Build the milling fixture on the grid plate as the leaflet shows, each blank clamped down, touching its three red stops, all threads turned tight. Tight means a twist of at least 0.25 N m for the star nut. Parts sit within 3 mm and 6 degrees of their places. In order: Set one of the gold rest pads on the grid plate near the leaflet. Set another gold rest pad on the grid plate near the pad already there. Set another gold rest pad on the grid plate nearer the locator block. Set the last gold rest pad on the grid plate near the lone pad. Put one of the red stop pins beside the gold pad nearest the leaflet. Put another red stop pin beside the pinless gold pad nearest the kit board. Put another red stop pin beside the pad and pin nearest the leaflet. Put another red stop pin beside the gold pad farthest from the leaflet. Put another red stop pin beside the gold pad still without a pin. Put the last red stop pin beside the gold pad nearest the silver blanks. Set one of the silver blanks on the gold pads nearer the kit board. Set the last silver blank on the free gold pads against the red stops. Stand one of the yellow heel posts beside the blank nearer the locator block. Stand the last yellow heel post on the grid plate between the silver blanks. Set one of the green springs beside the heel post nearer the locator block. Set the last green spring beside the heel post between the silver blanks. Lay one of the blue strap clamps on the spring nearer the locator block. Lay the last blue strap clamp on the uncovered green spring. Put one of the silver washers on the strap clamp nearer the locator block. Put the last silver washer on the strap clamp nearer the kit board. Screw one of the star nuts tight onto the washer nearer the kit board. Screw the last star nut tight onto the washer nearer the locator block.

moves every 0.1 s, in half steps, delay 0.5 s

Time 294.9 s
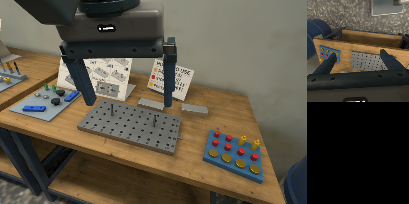C536 R491541305515599508401514509110e432468230

R423552556496498509500e484496562
R426554549497500511500e492500558
R432554540495500512500e497502552
R438550532495500512500
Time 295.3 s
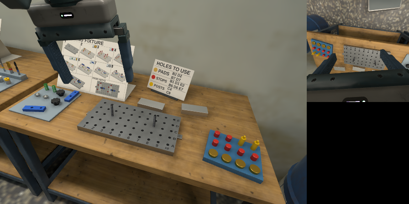C536 R474543322517598507402516508110e423465243

R444544524497502511500
R453536520497502511500
R464530513498500509500
R473522509498500507500
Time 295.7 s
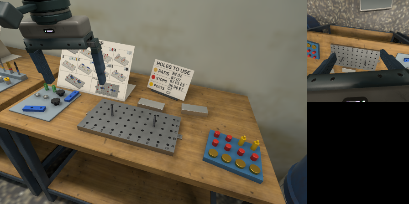C536 R458554334511599504401510507110e419464256

R484512504
hold
hold
R500500500
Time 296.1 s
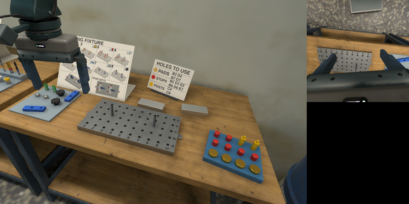C536 R447563339503600501400503507110e420464264

hold
hold
B502500493
B505500480
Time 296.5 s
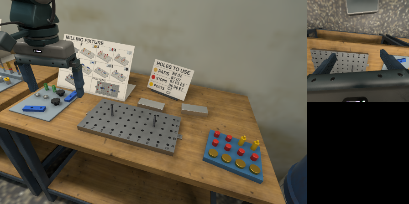C536 R443566340500600500400500507110e420465267

R502500500 B508500462
B511499447
B514499436
R502500500 B516499429
B517499426
R502500500 B517499425
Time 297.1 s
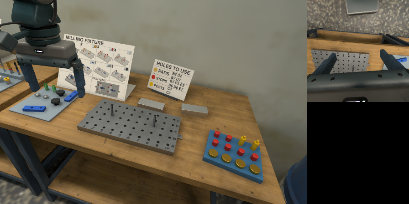C536 R445566340500600500400500509110e420465268

B516499428
B514499435
B512499446
B509499460
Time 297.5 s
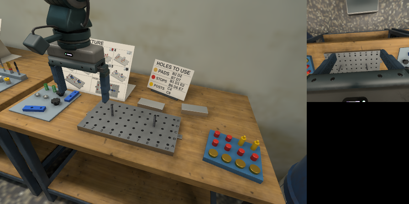C536 R463566339500600500403500526110e426465272

R498500500 B506500476
hold
R496500501
hold
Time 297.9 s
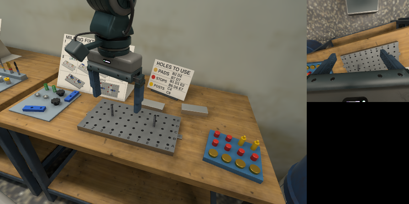C536 R483566334500600500411500545110e433465275

hold
hold
hold
hold
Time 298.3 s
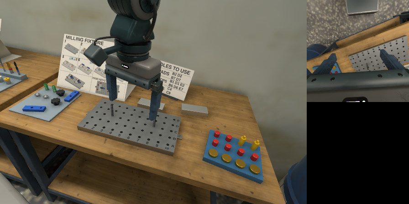C536 R491566331500600500415500553110e437465276

B505500504
B516500514
B531501528
R501502506 B545502541
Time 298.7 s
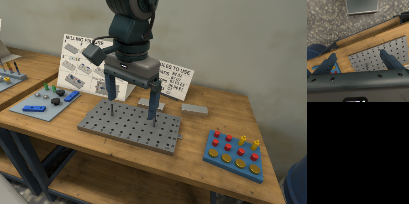C536 R491566331500600500415500552110e436465276

B555502550
B561503553
B562503556
B559503554
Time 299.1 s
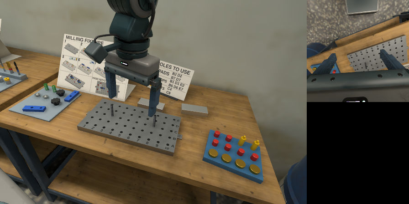C536 R491566335500600500414500550110e437465279

R498500500 B552502546
B542502536
B528501524
B513501510
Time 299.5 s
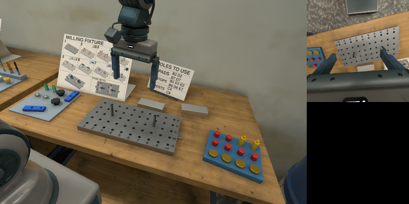C536 R489566366500600500407500537110e444465299

R500498494
hold
hold
hold
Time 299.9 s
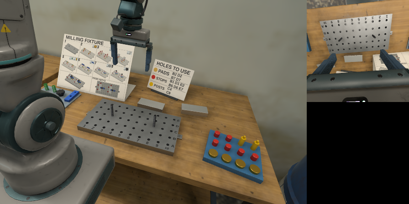C536 R484567392500600500403500525110e448465322

hold
hold
R522510490500496500460 B500500500
R548520478500490500460
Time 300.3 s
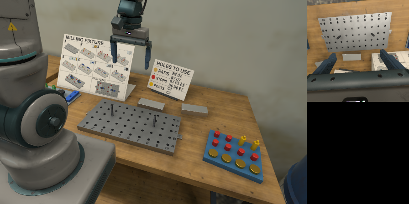C536 R484566393500600500403500525110e448465325

R576530465500484500460
R590536457500482500477
R598542455500480500500
R600544455500480500500
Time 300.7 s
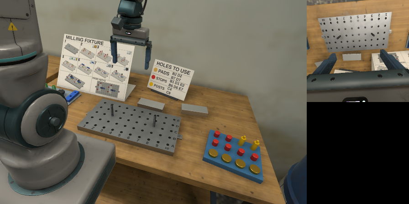C536 R484566393500600500403500524110e448465325

R600546455500480498500
R598548453500480498500
R596548454500480498500
R596548455500480498500
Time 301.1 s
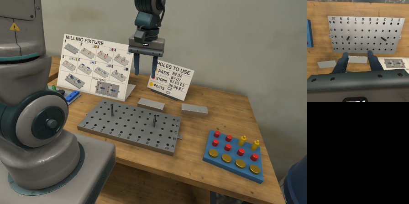C536 R499573386500600500401500513048e452465329

R596552455501480498500
R594554456502480500500
R592556456500480500500
R592558456500482498500
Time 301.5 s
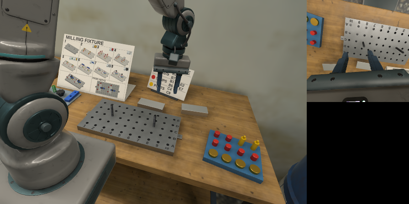C536 R520583376500600500400500499048e462469337

R589562459500482498500
R586564458500482498500
R581572461500482500500
R576578465502486500500
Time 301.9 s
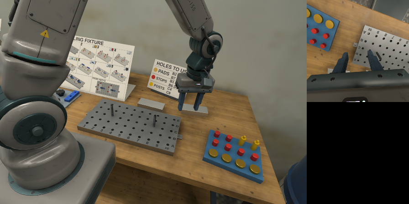C536 R540594367499600500401499484048e477475342

R557580473501488498500
R538576480500492498500
R518560491500496498500
R506540499
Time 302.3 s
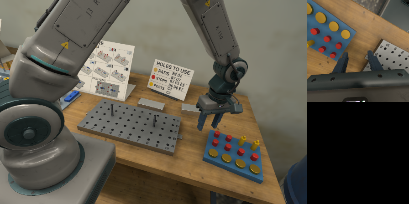C536 R558607358500600500404499471048e495485344

R500520500
hold
hold
hold
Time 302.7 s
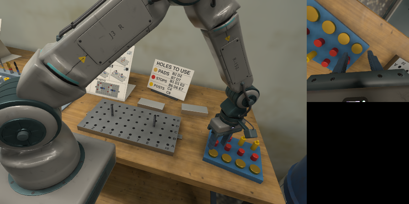C536 R569623353499600500407499464048e510498342

R499516504
R498532507
R498538507
R499530502
R500516500
